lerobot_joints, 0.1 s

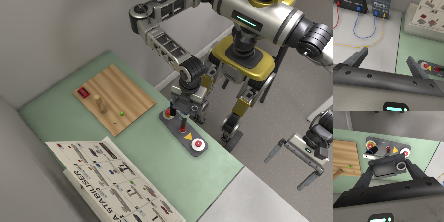R joints 89 16 -87 94 -91 93 -116, 421 -9 224, 0 0 -100, -24 97 0, 89. L joints -22 68 29 128 -119 66 21, 429 383 245, 69 -6 -72, -10 -99 -2, 110. Torso joints 476. Base. Camera 824 224 1004, -38 -31 -87, -64 77 1
{"right_j1.pos": 89.2, "right_j2.pos": 16.3, "right_j3.pos": -86.5, "right_j4.pos": 94.4, "right_j5.pos": -90.6, "right_j6.pos": 93.1, "right_j7.pos": -115.8, "right_grip.pos": 81, "left_j1.pos": -21.9, "left_j2.pos": 67.9, "left_j3.pos": 29.1, "left_j4.pos": 128.0, "left_j5.pos": -119.2, "left_j6.pos": 65.7, "left_j7.pos": 21.3, "left_grip.pos": 100, "t1.pos": 475.7, "forward.pos": 0.0, "left.pos": 0.0, "turn_left.pos": 0.0}

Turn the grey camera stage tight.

{"right_j1.pos": 89.1, "right_j2.pos": 16.3, "right_j3.pos": -86.4, "right_j4.pos": 94.5, "right_j5.pos": -90.8, "right_j6.pos": 93.3, "right_j7.pos": -91.1, "right_grip.pos": 71, "left_j1.pos": -21.9, "left_j2.pos": 67.9, "left_j3.pos": 29.2, "left_j4.pos": 128.0, "left_j5.pos": -119.2, "left_j6.pos": 65.7, "left_j7.pos": 21.2, "left_grip.pos": 100, "t1.pos": 475.7, "forward.pos": -0.3, "left.pos": 0.0, "turn_left.pos": 0.0}
